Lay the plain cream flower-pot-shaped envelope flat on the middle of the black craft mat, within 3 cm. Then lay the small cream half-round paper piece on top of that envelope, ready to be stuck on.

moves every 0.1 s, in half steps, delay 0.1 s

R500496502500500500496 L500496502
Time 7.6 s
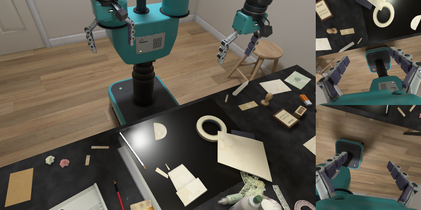C548 R470595395500600500410500456116e454486488 L576598391500600500410500456116e547498486

R507502493
R519510476498498500488
R536522449496498500500 L500498502
R552532425494496497492
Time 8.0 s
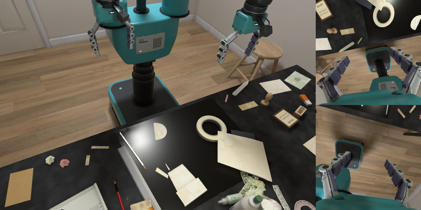C548 R471596393500600500410500456104e454486486 L576598391500600500410500456116e547498486

R564538408494496497500
R571542401492496495492
R571544397492496495500
R573544397492496495493
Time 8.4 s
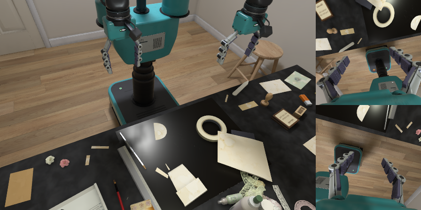C548 R480602380501600497411500454087e458488471 L576598391500600500410500456116e547498486

R571544397492496495500
R573546397492496495492
R573546397492496495500
R573544397492496495492
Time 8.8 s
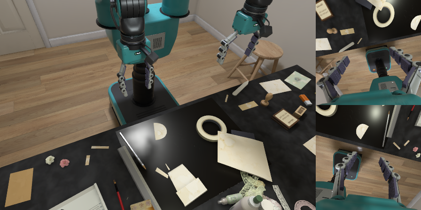C548 R492610363504600494412500452071e464495453 L576598391500600500410500456116e547498486

R573544395490496495500
R571544395490496495493
R571544395490496495500
R571544397492496495492
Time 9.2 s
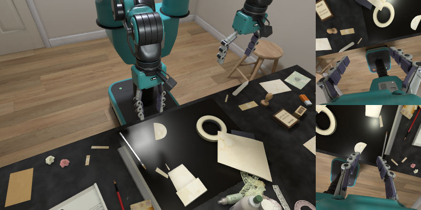C548 R505619343506599490413500450055e471505439 L576598391500600500410500456116e547498486

R573544397492496495500
R571544397492496495493
R571544397490496495500
R571544397490496495496
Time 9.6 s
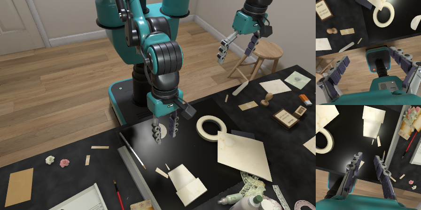C548 R516627326509599487414501448039e477518426 L576598391500600500410500456116e547498487

R564538410
R552530427494498497500
R533518451494498497500
hold
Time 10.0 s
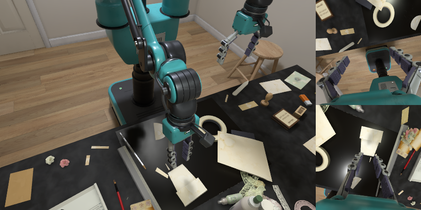C548 R527634312510598484415500447035e483536416 L576598391500600500410500456116e547498487

hold
hold
hold
hold
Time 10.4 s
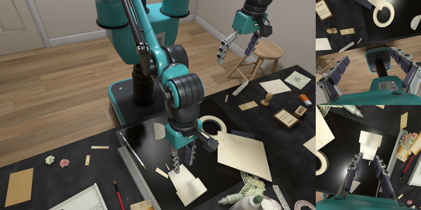C548 R528634310511598483416500446035e484539415 L576598391500600500410500456116e547498487

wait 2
R500492502
hold
R500492502
hold
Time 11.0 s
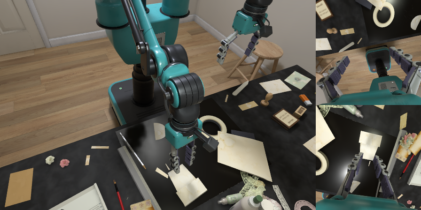C548 R528634309511598482416500446035e484539415 L576598391500600500410500456116e547498487

hold
hold
R504510496
R509528489
R516550480
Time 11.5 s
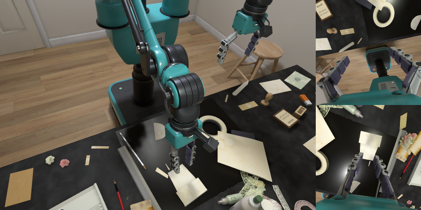C548 R528634309511598482416500446035e484539415 L576598391500600500410500456116e547498487

R519564476
R516562480
R511552487
R507540495
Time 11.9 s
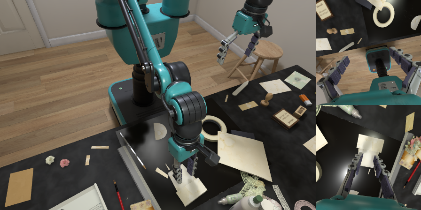C548 R531645305511598483416500446035e485550411 L576598391500600500410500456116e547498487

R504530498
hold
R500506502
hold
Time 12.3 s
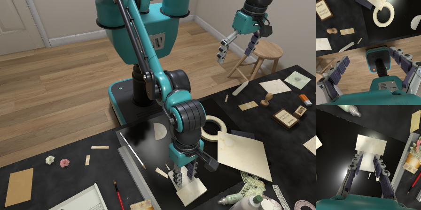C548 R531649305511598482416500446035e486556410 L576598391500600500410500456116e547498487

hold
R515502514
R529502527
R539502546
R538502560
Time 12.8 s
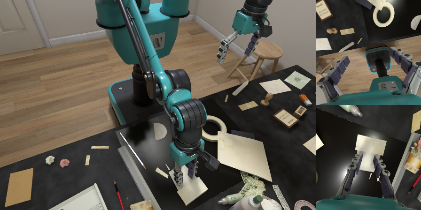C548 R533649306511598482416500446035e487555411 L576598391500600500410500456116e547498486

R525502571
R516500580
R505500583
R501500585
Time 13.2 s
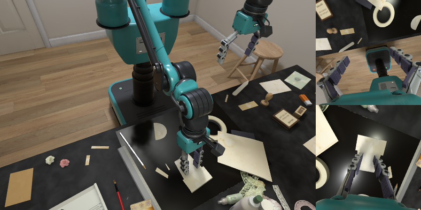C548 R538649316511598482416500446035e489545415 L576598391500600500410500456116e547498486

R501502585
R499502584
R500502576
R499500566
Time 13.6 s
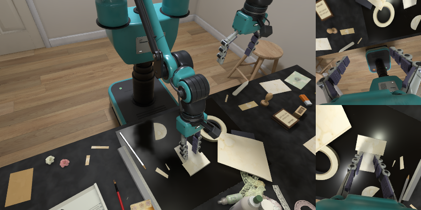C548 R538649329512598482416500446035e490535420 L576598391500600500410500456116e547498486

R499500546
hold
hold
hold
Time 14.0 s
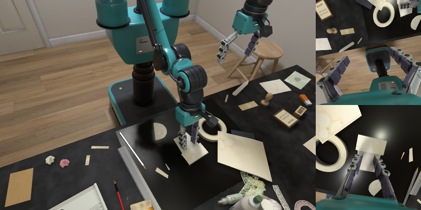C548 R538649337512598482416500446035e490530423 L576598391500600500410500456116e547498486

hold
R500486502
R498472502500498500505
R491458505502490502500
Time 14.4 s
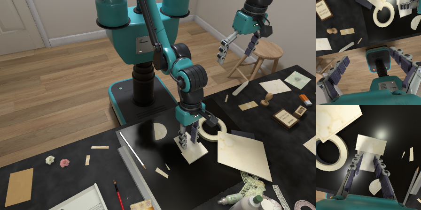C548 R538649337511598482416500446035e490530423 L576598391500600500410500456116e547498486

R481452512504480502512
R470462517506468505500
R462476518506460505506
R460488520505454507500
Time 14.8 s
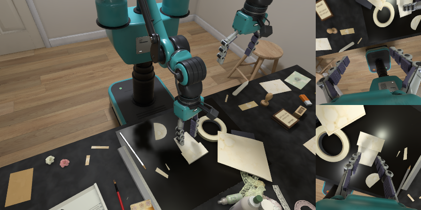C548 R535642339512598486423500437050e488525425 L576598391500600500410500456116e547498487

R459492522505452507507
R457492522505452507500
R457492522507452507506
R457492522505452509500
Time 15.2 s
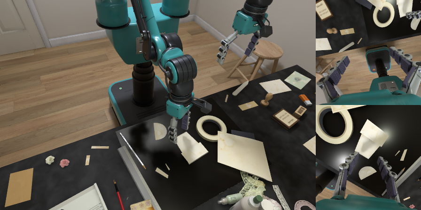C548 R529641342511599492442500418064e485523426 L576598391500600500410500456116e547498486

R457492522505452509507
R457492522503452508500
R457492522503452508506
R457494522503452510500
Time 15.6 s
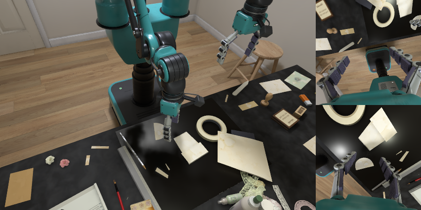C548 R522641345508600497467500406078e482521426 L576598391500600500410500456116e547498486

R457494522503454510506
R457492522501454510500
R458492520501456510503
R464492516501460508500
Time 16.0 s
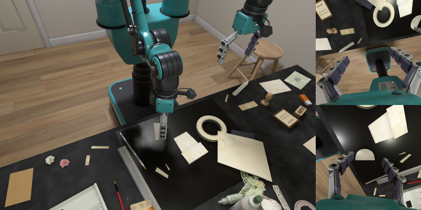C548 R515640349503600499493500400090e480519427 L576598391500600500410500456116e547498486

R472494513501470506500
R483496508500482504500
hold
R498496504
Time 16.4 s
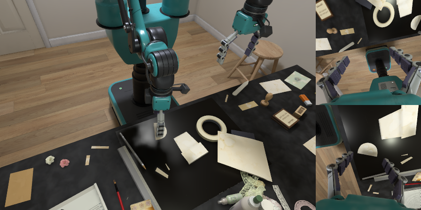C548 R510640351500600500509500400091e479517428 L576598391500600500410500456116e547498486

hold
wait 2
R500516504
R500534504500498500500
R500552504
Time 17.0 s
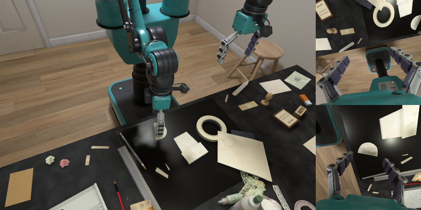C548 R510640351500600500510500400091e479517428 L576598391500600500410500456116e547498486

R500558504
R500552504
R500540504
R500522502
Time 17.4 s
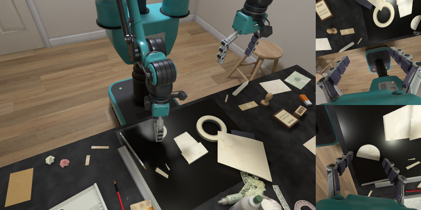C548 R510649351500600500511500401091e481522424 L576598391500600500410500456116e547498486

R500510502
hold
R500502502500500500497
R500500500
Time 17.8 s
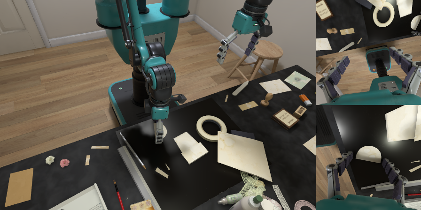C548 R510652351500600500511500401091e481524423 L576598391500600500410500456116e547498486

hold
hold
R498500500500500500490
hold
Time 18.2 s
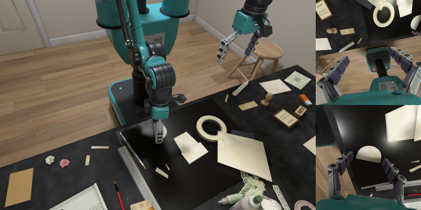C548 R510652351500600500511500401089e481524423 L576598391500600500410500456116e547498486

R498500502500500500490
R500500502500500500490
R500500502500500500490
R500500500500500500490
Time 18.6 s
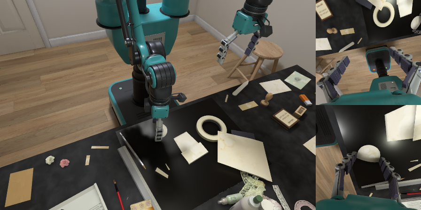C548 R510651351500600500511500401071e481523423 L576598391500600500410500456116e547498486

R500500500500500500490
R500500500500502500490
hold
R500502502500500500497
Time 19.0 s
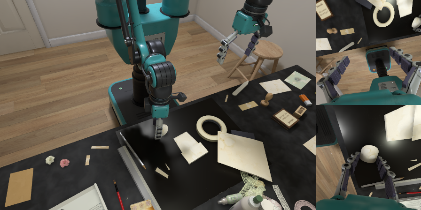C548 R510650351500600500511500401052e481523424 L576598391500600500410500456116e547498486

R500500502
R500496502
R500488502
R500476502
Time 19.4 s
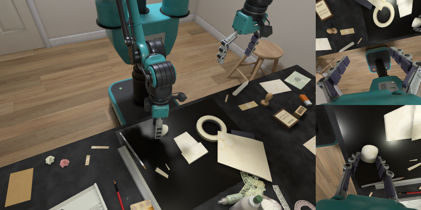C548 R510650351500600500510500401049e481523424 L576598391500600500410500456116e547498486

R500462502
R500456502
R500458502
R500470502
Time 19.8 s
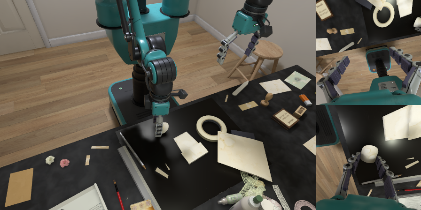C548 R510646351500600500511500401049e480520426 L576598391500600500410500456116e547498486

hold
hold
hold
hold
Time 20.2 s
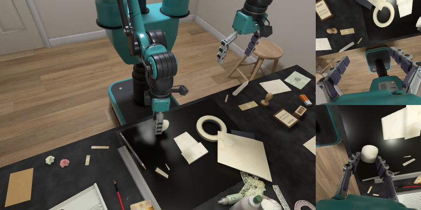C548 R510642351500600500511500401049e479518427 L576598391500600500410500456116e547498486

R515496492500494500500
R530496479500484500500
R554496464500474500500
R572496451500464500500
R582496444498460500500
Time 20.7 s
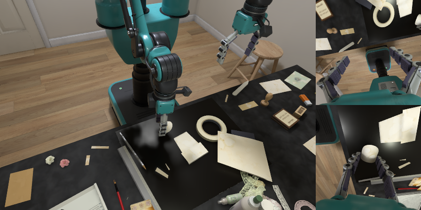C548 R514642348500600500517500402049e481521426 L576598391500600500410500456116e547498486

R587494443498456500500
R587496443498456500500
R582500446498458500500
R563516458498468498500
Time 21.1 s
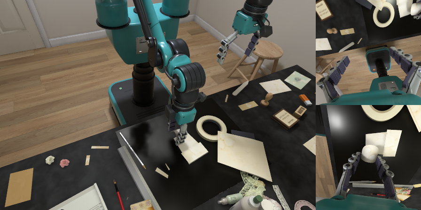C548 R528642339499600501540501408049e487530422 L576598391500600500410500456116e547498487

R541530474498480498500
R519536488498490498500
R508530497
R502518500
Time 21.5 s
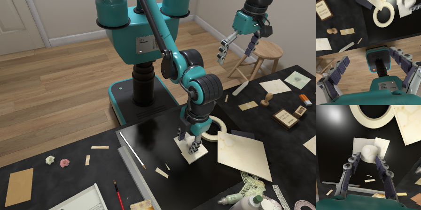C548 R536646333500600500553500415049e492540418 L576598391500600500410500456116e547498487

hold
hold
hold
hold
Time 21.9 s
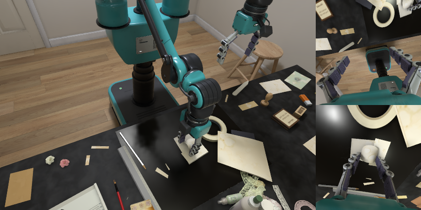C548 R536649333500600500553500415049e492542418 L576598391500600500410500456116e547498487

R498498502500500500513
R498498502500500500525
R500500502
R500502502500500500536
R500504502
hold
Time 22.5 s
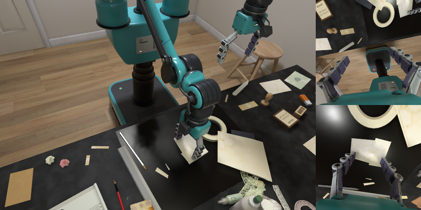C548 R536649333500600500553500415087e492542418 L576598391500600500410500456116e547498487

R500482502
R498458504500500500505
R495430512
R487410525500500500503
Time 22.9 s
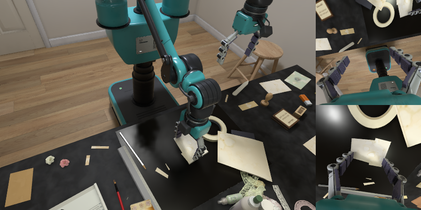C548 R536648333500600500553500415092e492541418 L576598391500600500410500456116e547498487

R480400538
R475398550
R475412548
R480432540
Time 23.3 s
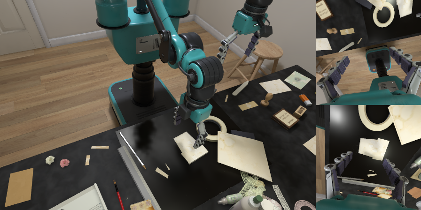C548 R534633338500600500553500415095e489528424 L576598391500600500410500456116e547498487

R487458525
hold
R497492506
hold
